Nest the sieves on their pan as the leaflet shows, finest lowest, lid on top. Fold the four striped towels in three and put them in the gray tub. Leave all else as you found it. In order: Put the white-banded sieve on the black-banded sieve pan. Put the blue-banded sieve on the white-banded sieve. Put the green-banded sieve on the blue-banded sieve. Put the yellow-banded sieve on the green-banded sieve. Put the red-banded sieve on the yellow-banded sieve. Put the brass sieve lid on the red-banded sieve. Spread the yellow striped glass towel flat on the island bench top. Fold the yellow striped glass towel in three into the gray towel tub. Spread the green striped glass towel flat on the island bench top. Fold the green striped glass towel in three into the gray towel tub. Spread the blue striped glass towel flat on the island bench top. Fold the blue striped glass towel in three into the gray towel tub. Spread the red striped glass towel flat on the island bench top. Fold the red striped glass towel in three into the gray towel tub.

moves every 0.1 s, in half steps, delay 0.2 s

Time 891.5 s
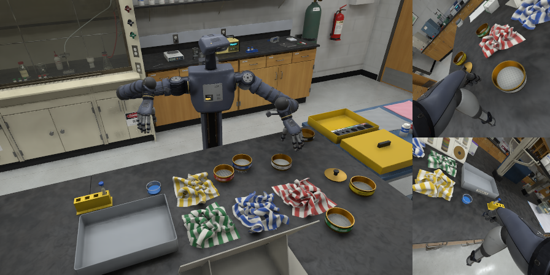C532 R418667561500600500482500402096t515488623i521606624m504606625r487607622l472604602e365648635 L605700554501600500453500588096t515509624i521398625m504398625r488397621l473399604e627685642

L548500560502486500500
L550498560500486500500
L546496558500486500500e519452574
L542496555502488500500e502496560
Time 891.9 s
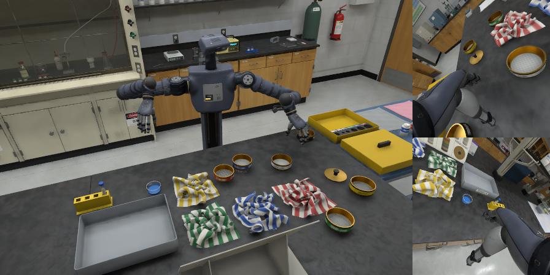C532 R418667561500600500482500402096t515488623i521606624m504606625r487607622l472604602e365648635 L615700568500600500443500582096t515509624i521398625m504398625r488397621l473399604e635677658

L542500555502488500500e490528555
L546500558500486500500e482542555
L550498562502486498500
L549498564502486498500
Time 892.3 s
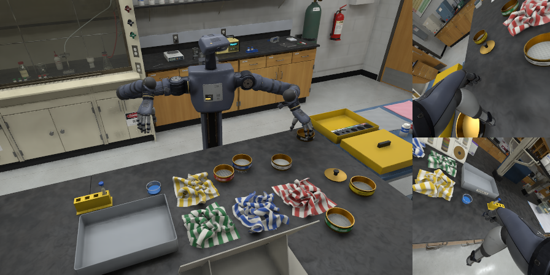C532 R418667561500600500482500402096t515488623i521606624m504606625r487607622l472604602e365648635 L625699580500600500436500577096t515509624i521398625m504398625r488397621l473399604e636674673

L550502562502486500500
L546508558502486500500
L539512547502488500500
L524514532502492500500
